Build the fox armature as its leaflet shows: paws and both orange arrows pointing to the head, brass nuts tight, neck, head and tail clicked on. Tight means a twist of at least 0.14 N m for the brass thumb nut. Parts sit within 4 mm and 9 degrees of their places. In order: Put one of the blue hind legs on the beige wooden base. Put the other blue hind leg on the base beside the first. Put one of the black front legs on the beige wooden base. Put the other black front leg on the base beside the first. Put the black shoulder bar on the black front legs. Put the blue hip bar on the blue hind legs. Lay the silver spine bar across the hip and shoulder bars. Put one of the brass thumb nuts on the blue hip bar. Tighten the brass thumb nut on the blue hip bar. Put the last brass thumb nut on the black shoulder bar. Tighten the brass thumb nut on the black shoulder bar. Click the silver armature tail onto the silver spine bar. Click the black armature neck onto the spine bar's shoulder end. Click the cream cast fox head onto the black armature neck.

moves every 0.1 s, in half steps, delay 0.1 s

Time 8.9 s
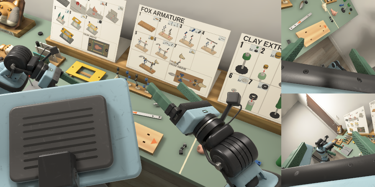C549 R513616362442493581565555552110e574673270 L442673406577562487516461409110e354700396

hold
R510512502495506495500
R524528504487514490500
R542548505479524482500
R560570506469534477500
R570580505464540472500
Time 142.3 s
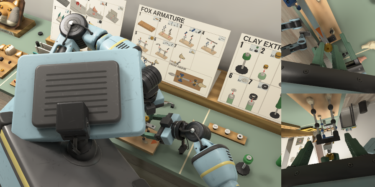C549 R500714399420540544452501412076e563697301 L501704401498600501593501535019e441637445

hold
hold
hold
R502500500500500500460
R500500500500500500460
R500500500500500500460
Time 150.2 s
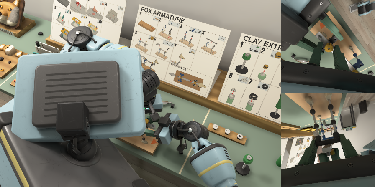C549 R499715400420540544452501412053e563697302 L501709401499600501403500476027e443654450

L500500500500394500500
L500500500500392500500
L500500500500392500500e499484496
L500500500500394500500
L500498498500394500500
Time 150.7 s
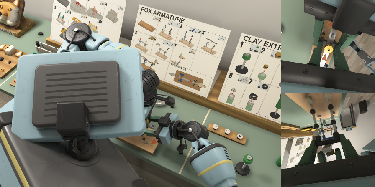C549 R499715400420540544452500412053e563697302 L501709401500600501471501404027e442650449

L500500500500392500500e499482496
L500502500500392500500
L498500500498394500500
L498500500498394500500e497484495
L500500500500394502500
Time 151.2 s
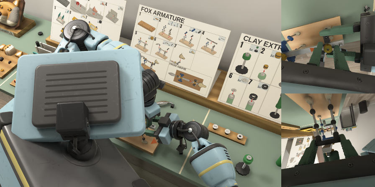C549 R499715400420540544452501412053e563697302 L501709401500600501567501426027e441646448

L500500500500394502500e501480492
L500500500500392500500
L500500498500392500500
L500500500500394500500e500476490
L500500500500400500500
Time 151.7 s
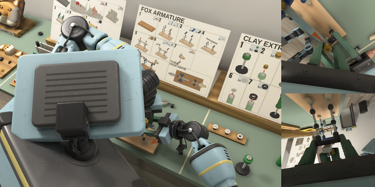C549 R499715400420540544452501412053e563697302 L501709401500600501598500519027e441641447

L500500500500438500500
hold
L500500500500498502500
hold
hold
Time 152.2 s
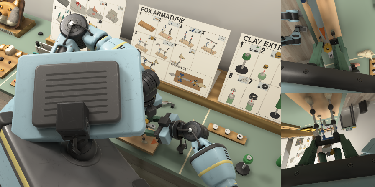C549 R499715400420540544452501412053e563697302 L501709401499600501584500554027e441638445

L500500500500500500486
hold
hold
hold
L500500500500508498500
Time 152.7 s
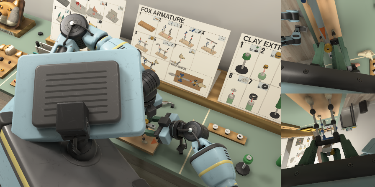C549 R499715400420540544452500412053e563697302 L501709401499600501584500554019e441638445

L500500500500546498493
L500502500500586500504
L502502502500604500500e503520507
L502500502500606500500
L502500502500606500500
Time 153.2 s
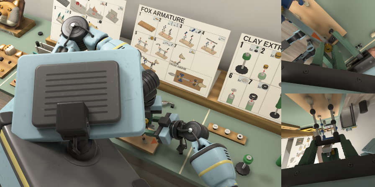C549 R499715400420540544452500412053e563697302 L501709401499600501600501491019e441641447

L500500500500606498500e499516506
L500500500500608498500
L502500500500608500500
L502500502500606500500e501516504
L502500502500606500500
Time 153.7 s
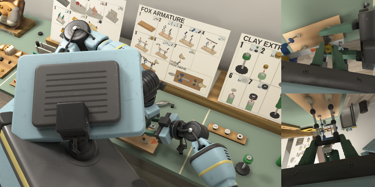C549 R499715400420540544452500412053e563697302 L501709401499600501544501410019e442646448

L502500500500608500500e501514504
L502500500500608498500
L502500500500606498500
L502500502500606500500e499512504
L502500502500608500500
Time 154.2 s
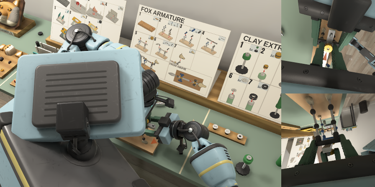C549 R499715400420540544452500412053e563697301 L501709401499600501446501416019e442651449

L500500500500608500500
L500500500500606500500e502512502
L502500502500606500500
L502500502500608500500e500508502
L502500502500608500500
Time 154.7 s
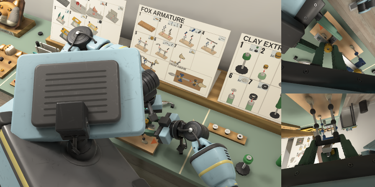C549 R499715400420540544452500412053e563697301 L501709401499600501400499503019e443654450

L502500500500606500500
L502500500500606498500
L502500502502606498500e500504500
L500500502502606500500
L502500500502608500500
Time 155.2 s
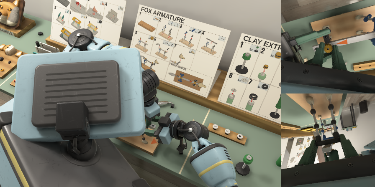C549 R499715400420540544452501412053e563697301 L501709401500600501451499587019e443657451

L502500502500608500500
L502500502500606498500e500506500
L502500502502598498500
L502500502502562498500
L502500502500522500500
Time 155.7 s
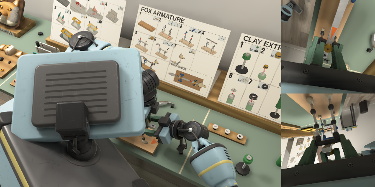C549 R499715400420540544452501412053e563697302 L501709401500600501543499590019e443660451

hold
hold
L502500502502498500510
L502500502502498500508
L500500500
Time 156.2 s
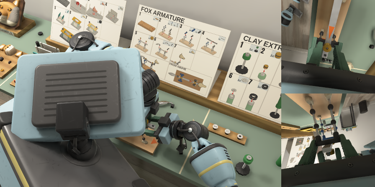C549 R499715400420540544452500412053e563697302 L501709401499600501547499589028e443661451

hold
L498500500500492500500
L500498500500454500500
L500498500498414500500
L500500498498396500500e496484501
L500500500500394500500
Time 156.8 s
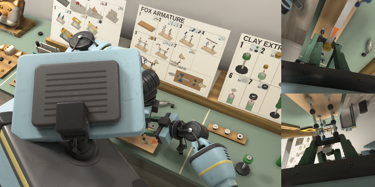C549 R499715400420540544452501412053e563697302 L501709401499600501514499599027e443660451

L500498500500394500500
L500500500500394500500
L500502500498392500500e498488498
L500500498498392500500
L498500500500392500500
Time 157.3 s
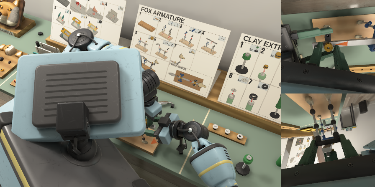C549 R499715400420540544452501412053e563697302 L501709401500600501422499563027e443656450

L498500500500394500500e498486498
L500500500498394500500
L500500500498392500500
L500500500500392500500e496484499
L500500500500394500500
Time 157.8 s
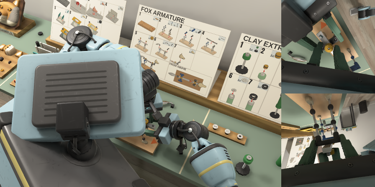C549 R499715400420540544452501412053e563697302 L501709401500600501406500466027e442654450

L500500498500394500500
L500500500498394502500e499484496
L500500500498392500500
L500500500500392500500
L500500500500394500500e499482496
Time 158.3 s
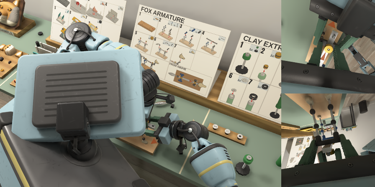C549 R499715400420540544452500412053e563697302 L501709401500600501481501402027e442649449

L500500500500394500500
L500500500500394502500
L500500500500392502500e501484494
L500500500500392500500
L500500500500394500500
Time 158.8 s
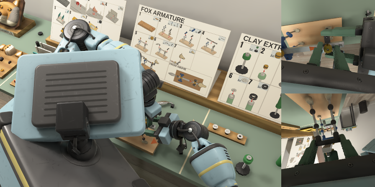C549 R499715400420540544452500412053e563697302 L501709401499600501574501433027e442645448

L498500500500394500500e497478493
L500500498500394500500
L500500498500392500500
L500502500500400500500e499480492
L500500502500438500500
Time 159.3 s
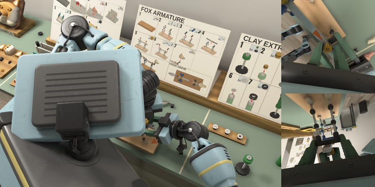C549 R499715400420540544452501412053e563697302 L501709401500600501596500529027e441640446

hold
hold
hold
L500500500500500502486
hold
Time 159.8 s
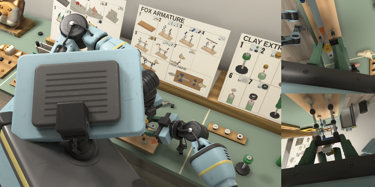C549 R499715400420540544452501412053e563697302 L501709401500600501584499554027e441638446

hold
hold
hold
L500500500
hold
L500500500500500498493
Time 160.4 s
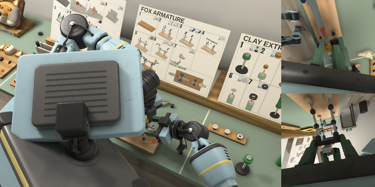C549 R499715400420540544452501412053e563697301 L501709401499600501584500554019e441638445

L502500500500524498504
L502500500500568500500
L502500500500598500500
L500500500500606498500e499518508
L500500500500608498500
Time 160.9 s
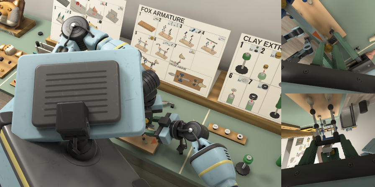C549 R499715400420540544452500412053e563697301 L501709401499600501600501502019e442641447

L500500500500608500500
L502500500500606500500e499514506
L502500502500606500500
L502500500500608500500
L500500500500608500500e501516504
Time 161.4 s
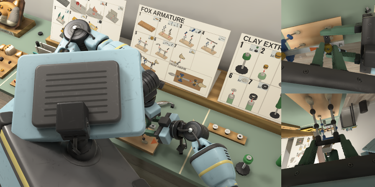C549 R499715400420540544452500412053e563697302 L501709401499600501553502415019e442646448

L500500500500606500500
L502500500500606500500
L502500502500606500500e499512504
L502500502500608498500
L500500502500608500500
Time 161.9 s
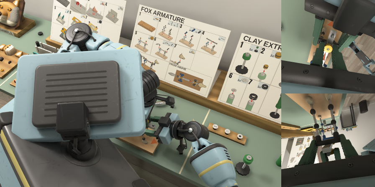C549 R499715400420540544452500412053e563697301 L501709401499600501455501411019e442650449

L500500500500606500500e499512504
L502500502500606500500
L502500502500608500500
L502500502500608500500e500508502
L502500502500606500500
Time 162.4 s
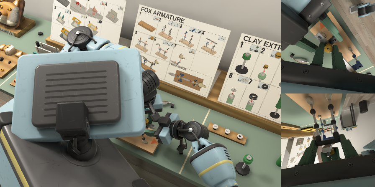C549 R499715400420540544452500412053e563697302 L501709401500600501400500493019e443654450

L502500500500606500500
L502500502500606498500
L502500502502608498500e500508502
L502500502502608500500
L502500500502606500500
